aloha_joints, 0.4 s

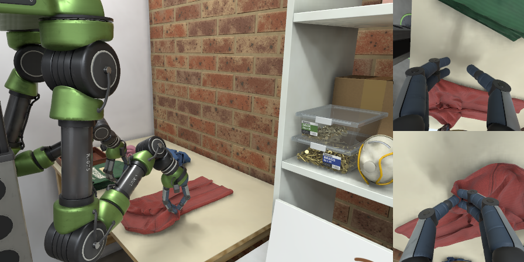R joints -28 -17 131 -31 -86 -131, 379 -125 62, 5 2 -100, -90 43 -3, 0, tips 0 -6 145, 12 6 146, -12 4 146. L joints -16 -30 144 -20 -79 -151, 315 195 83, 0 1 -100, 96 27 1, 31, tips 0 25 145, 12 -23 147, -12 -23 146. Torso joints 603. Base. Camera -131 -867 587, 61 75 -27, 78 -63 0
[-0.274, -0.528, 2.515, -0.352, -1.372, -2.643, 0.24, 0.000, 0.025, 0.145, 0.012, -0.023, 0.147, -0.012, -0.023, 0.146, -0.493, -0.295, 2.293, -0.546, -1.496, -2.292, 0.00, 0.000, -0.006, 0.145, 0.012, 0.006, 0.146, -0.012, 0.004, 0.146, 0.603, 0.000, 0.000, 0.000]

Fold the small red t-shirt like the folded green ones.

[-0.273, -0.528, 2.515, -0.352, -1.372, -2.643, 0.25, 0.000, 0.024, 0.145, 0.012, -0.024, 0.146, -0.012, -0.024, 0.147, -0.619, -0.276, 2.416, -0.668, -1.726, -2.015, 0.00, 0.000, 0.025, 0.125, 0.012, -0.017, 0.133, -0.012, -0.019, 0.133, 0.603, 0.000, 0.000, 0.000]
